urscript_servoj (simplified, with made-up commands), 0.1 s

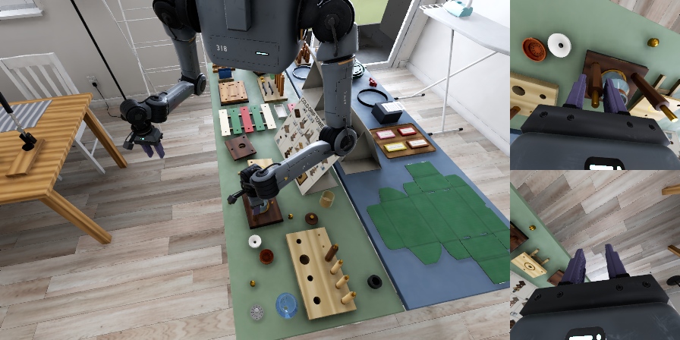R joints -20 11 2 128 33 -111 138, 299 -328 280, 0 0 -100, 21 -98 0, 38. L joints 15 20 -46 89 -80 -65 -108, 327 104 132, 1 0 -100, -78 -62 -1, 34. Torso joints 786. Base. Camera 767 295 974, -58 -24 -78, -34 94 -3
right: servoj([-0.3452, 0.1913, 0.0382, 2.2271, 0.5714, -1.9366, 2.4142])
right: rq_move(152)
left: servoj([0.2672, 0.3517, -0.8008, 1.5606, -1.4032, -1.1352, -1.8887])
left: rq_move(162)
set_torso([0.786])
set_base([0.000, 0.000, 0.0000])

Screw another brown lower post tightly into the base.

right: servoj([-0.3458, 0.1910, 0.0385, 2.2267, 0.5715, -1.9355, 2.4136])
left: servoj([0.1932, 0.3014, -0.6818, 1.5558, -1.4135, -1.2141, -1.5423])
set_base([0.000, 0.000, 0.0002])
